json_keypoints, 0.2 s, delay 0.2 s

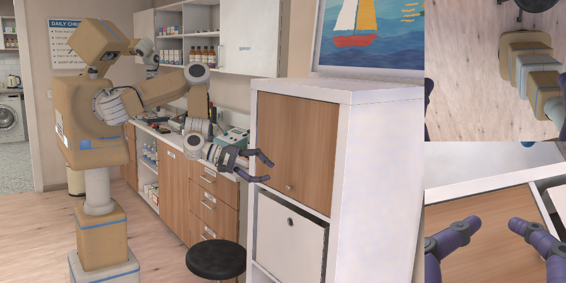R 375 -640 1225, 72 -65 -25, -5 31 -95, 27, tips 0 -23 146, 0 21 147. L 351 279 1297, 0 0 -100, 0 -100 0, 126, tips 0 75 146, 0 -74 147. Camera -287 -1518 1578, 46 85 -24, 88 -48 0
{"right": {"points": [289.2, -562.5, 1255.0, 376.7, -647.7, 1247.1, 374.1, -632.9, 1202.0], "thumb": [0.0, -22.8, 146.3], "index": [0.0, 21.3, 147.0]}, "left": {"points": [351.5, 279.4, 1417.0, 351.3, 206.4, 1297.0, 351.4, 352.5, 1297.1], "thumb": [0.0, 74.6, 146.0], "index": [0.0, -74.0, 146.6]}}

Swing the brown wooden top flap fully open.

{"right": {"points": [327.5, -539.9, 1225.8, 419.0, -616.9, 1200.1, 418.6, -589.6, 1161.0], "index": [0.0, 21.5, 147.1]}, "left": {"points": [351.6, 280.4, 1416.8, 351.5, 207.3, 1296.8, 351.6, 353.4, 1296.8]}}
